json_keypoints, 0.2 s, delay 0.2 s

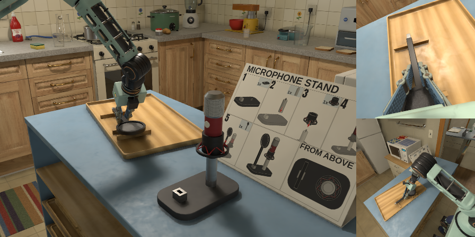R 555 62 34, 12 60 -79, 98 -20 0, 17. Base. Camera 8 -957 490, 57 73 -37, 79 -62 0
{"arm": {"points": [540.3, -10.3, 129.1, 536.6, 65.2, 34.1, 572.9, 57.8, 34.1]}, "base": [0.0, 0.0, 0.000]}

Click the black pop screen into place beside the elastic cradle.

{"arm": {"points": [541.0, -10.8, 144.3, 545.6, 62.9, 49.2, 565.6, 58.8, 49.1]}, "base": [-0.1, -0.1, 0.000]}
